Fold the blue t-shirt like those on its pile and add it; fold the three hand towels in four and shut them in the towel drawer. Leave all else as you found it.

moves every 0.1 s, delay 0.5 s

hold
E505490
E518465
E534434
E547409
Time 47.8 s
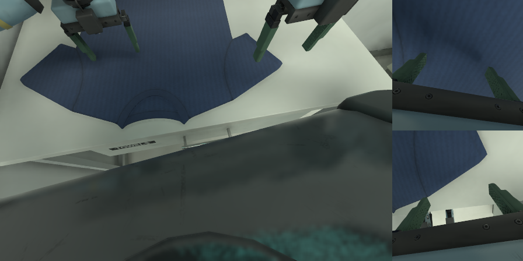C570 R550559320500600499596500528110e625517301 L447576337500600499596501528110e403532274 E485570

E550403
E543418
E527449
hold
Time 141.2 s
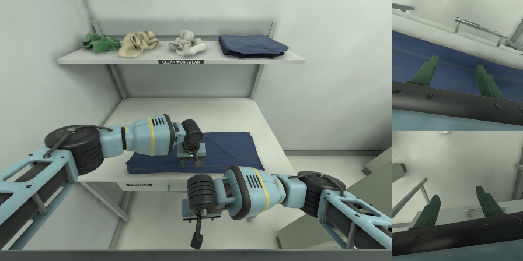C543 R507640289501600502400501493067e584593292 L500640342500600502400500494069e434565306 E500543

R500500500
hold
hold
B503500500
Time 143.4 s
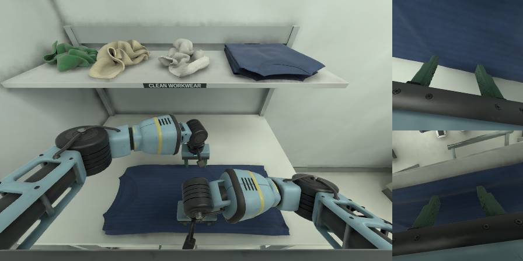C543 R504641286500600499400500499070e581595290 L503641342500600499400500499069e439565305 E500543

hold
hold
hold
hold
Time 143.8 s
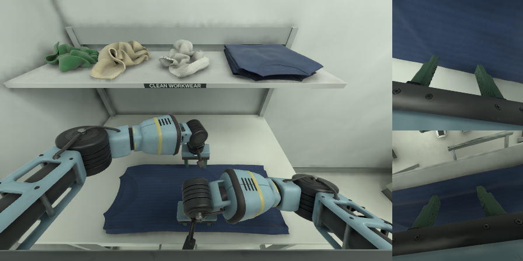C543 R504641286500600500400500499070e581595291 L503641342500600500400500499069e438565306 E500543

R500504501 L500504502
R501508502 L500508503
R501512503 L501512503
R501514503 L501514505
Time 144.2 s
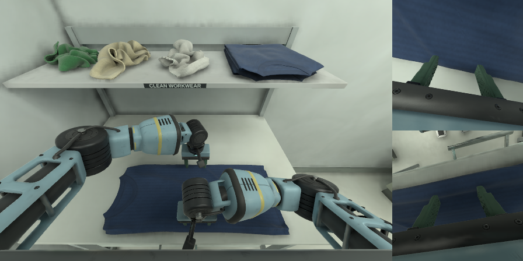C543 R504641286500600500400500499070e581595292 L503641342500600500400500499069e438565306 E500543

R501513503 L501513504
R501509503 L501509503
R500504501 L500504502
hold
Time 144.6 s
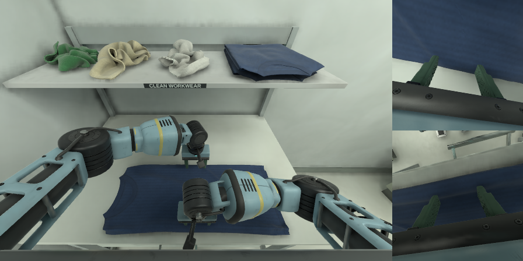C543 R504643287500600500400500499070e582596291 L503643343500600500400500499069e439566305 E500543

L500501500
hold
hold
R500502501 L500502500
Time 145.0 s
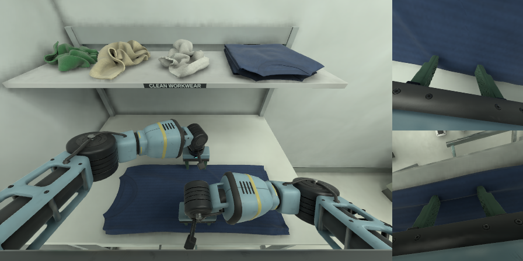C543 R504648288500600500400500499070e582597290 L503648345500600500400500499069e442570305 E500543

R500504501 L500503500
R500505500 L500504500
R501505500 L500505500
R500505500 L500505500
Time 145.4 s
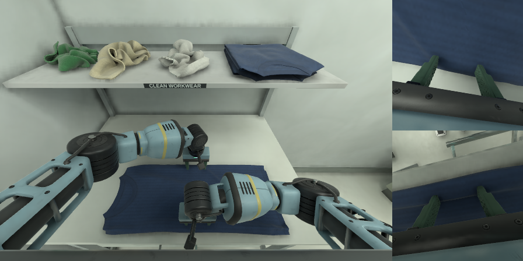C543 R504648288500600500400500499070e582597290 L503648345500600500400500499069e442570305 E500543

R500505499 L500504500
R500505499 L500504500
R500500500 L500500500
hold
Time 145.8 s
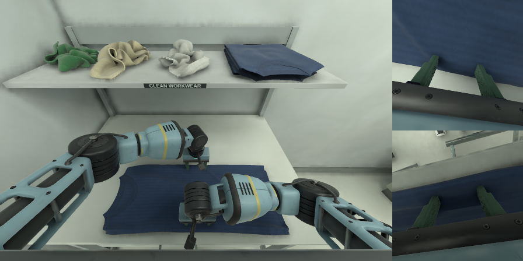C543 R504650288500600500400500499070e582598289 L503650345500600500400500499069e443571304 E500543

hold
hold
hold
hold
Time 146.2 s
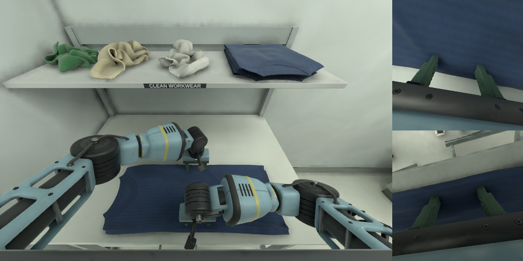C543 R504651288500600500400500499070e582598289 L503651345500600500400500499069e443571304 E500543

hold
R500501499 L500501500
R500502499500500500490 L500502500500500500490
R500503500500500500490 L500504500500500500490
R501503500500500500490 L500504500500500500493
L500504500
R501503500500500499490 L500504500500500500490
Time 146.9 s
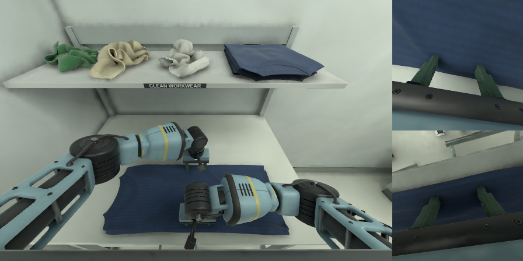C543 R504651288500600500400500499070e582598289 L503651345500600500400500499069e443571304 E500543

R501503500500500499490 L500504500500500500490
R501503500500500499494 L500504500500500500497
hold
R501503500499500500500
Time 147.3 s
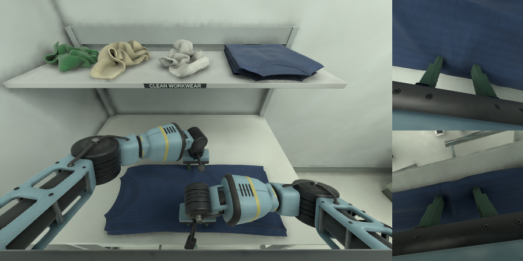C543 R504651288499600500400499499056e583598289 L503652345500600500400500499054e443572304 E500543

L500503500
R501503500500500499490 L500503500500500499490
R501503500500500499490 L500503500500500499490
R501504500500500500494 L499503500500500500493
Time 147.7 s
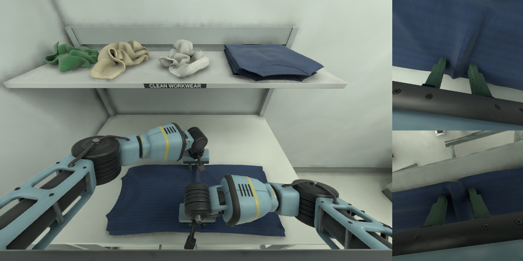C543 R504651288500600501400500499041e582598289 L504652345500600500400500499042e444572304 E500543

hold
R501503500
L500504500
R501503500500500499490 L500504500500500500490
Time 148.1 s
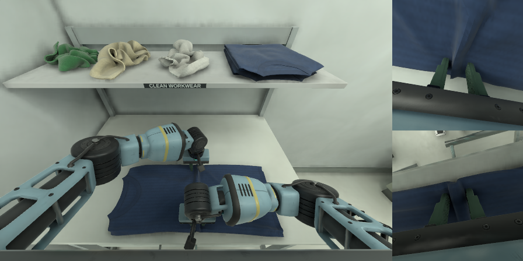C543 R504651288500600500400500499032e582598289 L504652345500600500400500499032e443572304 E500543

R501503500500500499490 L500503500500500500490
R501503500500500500494 L500503499500500500495
hold
L500504500
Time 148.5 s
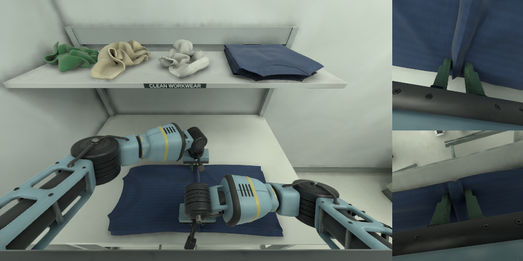C543 R504651288499600500400499499027e582598289 L503652345500600500400500499026e443572304 E500543

hold
R501503500499500499493 L500504500500500500493
R501504500499500499493 L500504500500500500493
hold
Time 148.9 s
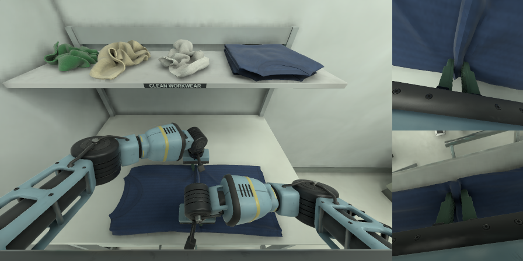C543 R504651288499600500400499499015e582598289 L504652345500600500400500499014e443572304 E500543

hold
R502503501
hold
hold
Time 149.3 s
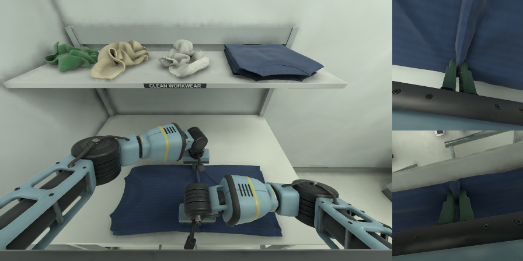C543 R504651288500600500400500499009e582598289 L504652345500600500400500499007e444572304 E500543

R502504500
hold
hold
hold
L499505500
hold
L499504500
hold
hold
hold
R502503501
hold
R502504500
hold
hold
hold
L499505500
hold
hold
L499504500
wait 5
L499505500
hold
hold
L499504500
hold
hold
hold
L499505500
hold
hold
L499504500
hold
hold
L499505500
hold
hold
L499504500
hold
hold
L499505500
hold
hold
R502501500 L499502499
R502499500 L499500499
R501497500 L499498499
R501495499500500500496 L499495499
R500493499 L500493499
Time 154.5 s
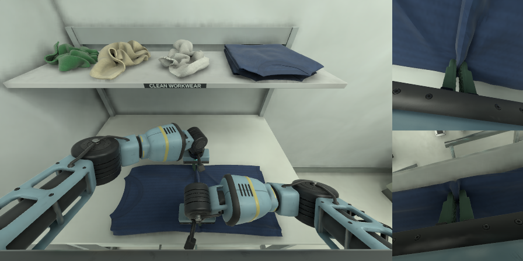C543 R504651288500600500400500499009e582598289 L504652345500600500400500499007e443572304 E500543

R500493499 L500492499500499500500
R500492499500499500508 L499491499
R500490499500499500506 L499490499
R500489499 L500489498
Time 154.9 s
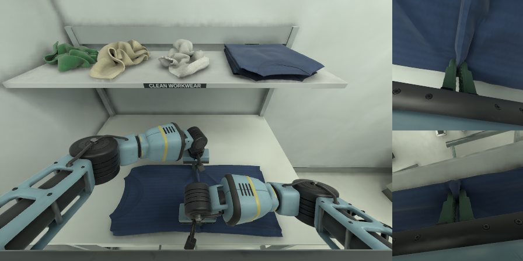C543 R504650288500600500400500499008e582598289 L503651344500600500400500499007e443572304 E500543

R501489498500500500505 L500488498500499500497
R501488497 L500488498
R501488498500499500504 L499487498
R500487498e499489508 L499486497
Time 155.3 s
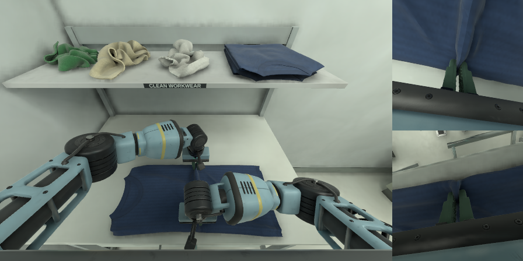C543 R504645287500600500400500498007e582596290 L503647344500600500400500498007e441569305 E500543

R500485497500500499490e499482513 L499485497499499501500
R501484497e499479514 L499484497
R502484497499499500500e500479513 L499484496
R501483497e501483510 L499483496
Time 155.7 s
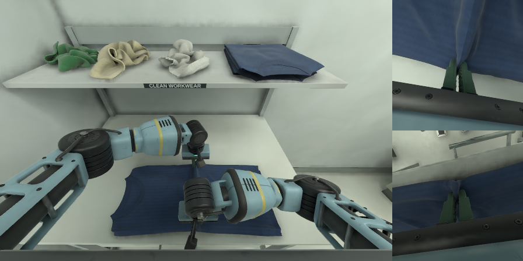C543 R505640286500600500400500497007e582595291 L503641343500600501400500497006e438567305 E500543

R501483497e500483510 L498482496500499500500
R501482497500498500500e499479511 L498481496500497500500
R502482496500496500500e500482509 L498482495500496500500
R503480495500495500500e500485506 L497480495500495500500
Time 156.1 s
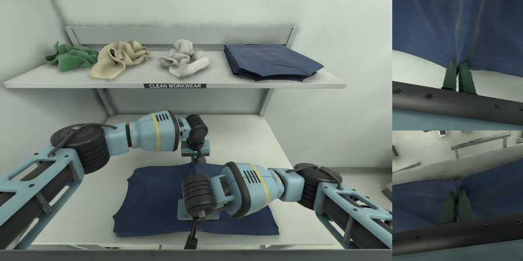C543 R505633285501600500400501496006e582586297 L503634342499600500400499496006e437563306 E500543

R504480494500494500500e501482507 L496481494499494500500
R505479494500494500500e502475508 L495479494500494500500
R506479494499494499500e502479507 L494480492500494500500
R506478494499494500500e502483505 L494478492500493500500
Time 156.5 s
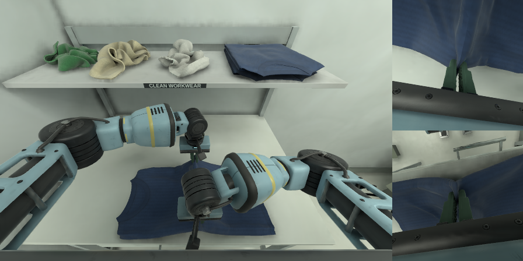C543 R506625284500600500400500493006e582578301 L502625340500600500400500493006e434558307 E500543

R507479493500493500500e503479505 L493479492499493500500
R507478494500493500500e504472506 L492478492499493500500
R507477496500493500500e504475504 L492478492500494500500
R507477497500493500500 L492479492500493500500
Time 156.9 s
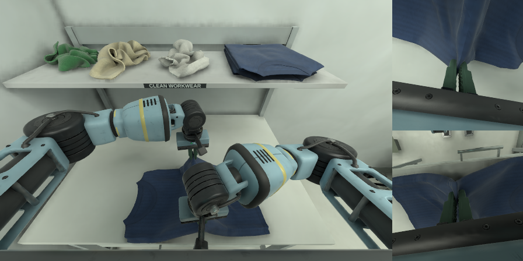C543 R508617282500600500401500485006e582571304 L500617338500600500401500485006e431555307 E500543

R508477498500493499500 L492477493500493500500e490485498
R508477500500491499500 L492477493500491499500
R509477502500489499500e507475500 L491476493500489499500
R509477503501488498500e508467500 L490477493500488499500
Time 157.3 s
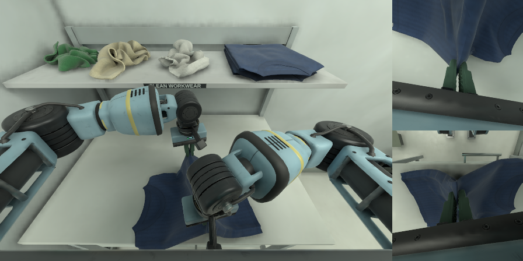C543 R512606279500600500404500474006e584559307 L496606334500600500404500474006e425549306 E500543

R510475504501488498500e508472498 L490476493501488498500
R510475505501489498500e509479497 L489476493501489498500
R510478506501489498500e510479497 L490478494501490499500
R506487504e507485498 L494486497500493499500
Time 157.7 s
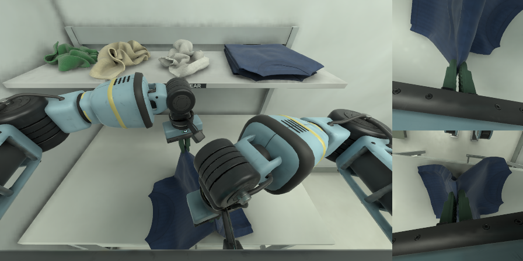C543 R515596279501600501408501461006e587550307 L493596330501600501408501460006e419543305 E500543

R502496501500498500500e502494499 L498496499
R500499501500499500500
R500500500
hold
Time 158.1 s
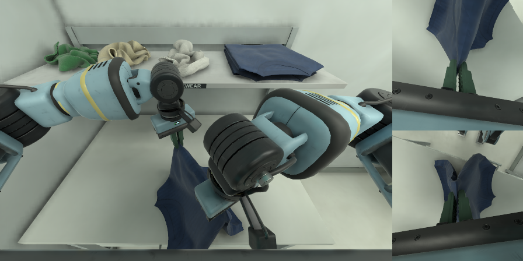C543 R520585281504600503416505445006e591539306 L488586328503600503416504446006e414538303 E500543

R502495501500498500500 L498495499501498500500
R506486505501493499500 L494486496501493499500
R509479507501489498500e510478493 L491479494501489498500
R509477507501488498500e512474492 L490477494501488498500
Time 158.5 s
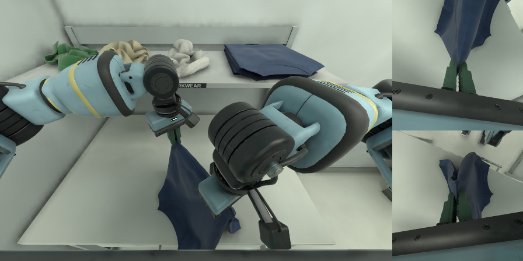C543 R520584281504600503418505444006e591537305 L488584327503600502418504443006e413538302 E500543

R508478508502489498500e510479493 L491478494501489499500
R508480509502489498500e509478492 L493481494501489499500
R507479509503489498500e508477491 L494479495503489498500
R507480509505489497500e506479491 L495481495505489497500
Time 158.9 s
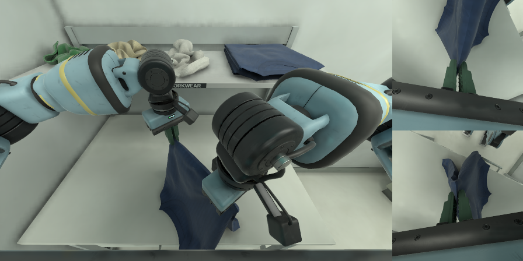C543 R523579283505600504423507436006e594533304 L485579326505600504423506436006e410535301 E500543

R506481510507490497500e505477490 L495481496506490497500
R505482510507490497500e505478490 L495482496506490498500
R505483511507491497500e505481490 L495483497506490498500
R505482512507491497500e506481489 L496482497507491497500
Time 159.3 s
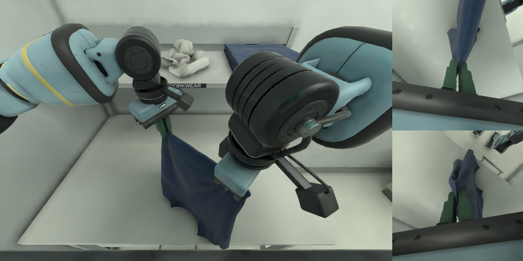C543 R526569287506599509436511424006e598523300 L482570323506599508436510424006e406530299 E500543

R505483512506491498500e506483488 L496483496507491497500
R504484512506491498500e507489491 L496485496506491498500
R504483512507491498500e506491492 L496483497506491498500
R504485512507491497500e506487490 L497485497506491498500
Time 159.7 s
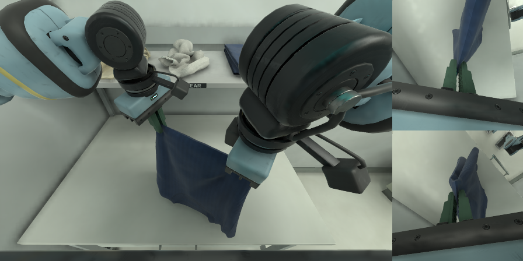C543 R528561292509598520448522417006e600514296 L480561322507598519449520417006e403526296 E500543

R503487512506492497500e505487490 L497488497505492498500
R503485511506492498500e505491492 L497486497506492498500
R503486511505492498500e505496495 L497487497506492498500
R503489512505493498500 L498489497505493498500
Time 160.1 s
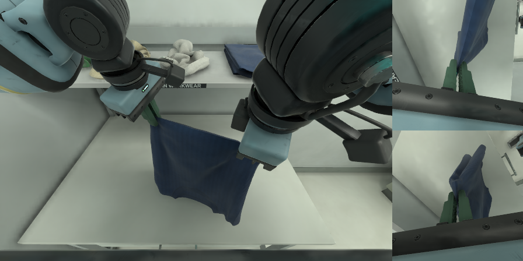C543 R530555297508595529459530414006e602509293 L479555321508595529460530413006e401523294 E500543

R502489512505493498500 L498488498505493497500
R501489511505493498500 L497489498504493498500
R501489510505494498500 L497490497504494498500
R502490510505494498500 L499490497504494498500
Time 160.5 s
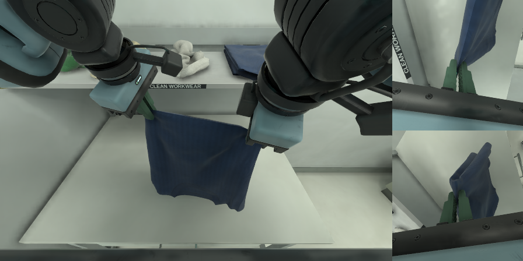C543 R532549303507592540473540412006e605505289 L477549320506592539473539412006e399518292 E500543

R502491510504494498500 L499491498504494499500
R501492509504495499500 L499492498504495499500
R500492509504495499500 L499493498504495499500
R500493508503495498500 L499493498503495499500
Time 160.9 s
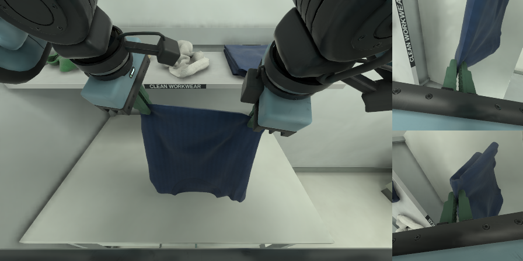C543 R532544308505588547483547413006e607505288 L476544319505589546483546413006e399515290 E500543

R500494507503496499500 L499494499503496499500
R501494507503497499500 L500494499503496499500
R501495506503497499500 L500495499502497499500
R500496505502497499500 L500496498502497499500e499491495
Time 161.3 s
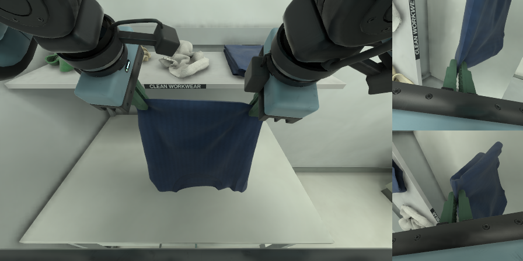C543 R532541312503586552490552415006e608505287 L476541318503586551491551415006e399513289 E500543

R500497505502497499500e502501499 L499496499502497499500e499489494
R500496504502497499500e502499497 L499496499502498499500e499491495
L500496499e500493495
R500499501 L500500499500499500500e501495497
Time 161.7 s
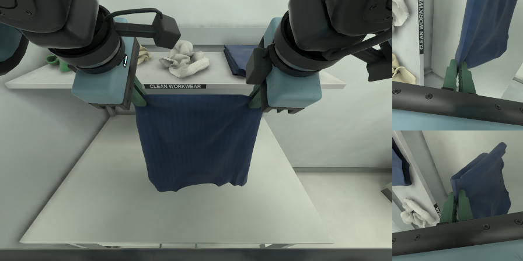C543 R533538316501583556497556417006e609505287 L475538317500584555497555417006e400510288 E500543

Le500497498
hold
hold
R500499499
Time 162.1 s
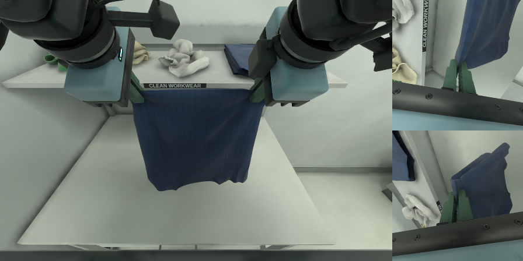C543 R532535317499582558501558418006e610505285 L475536316500582557500557418006e400506285 E500543

hold
hold
hold
hold
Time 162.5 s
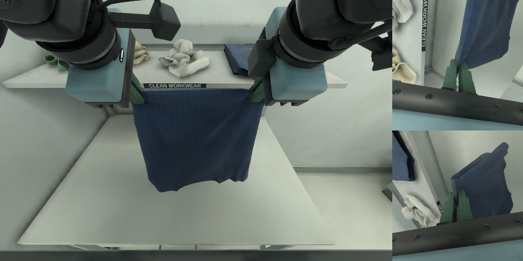C543 R532535317499582558501558418006e610504285 L475536316499582557501557418006e400504284 E500543

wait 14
R500498502 L500498502
R500496505501500500500 L500496505501500500500
R500495507 L500494507
R500494508501500500508 L500493508502500500508
R500492509502500500500 L500491509
R500490510502500500505 L500490511502500500505
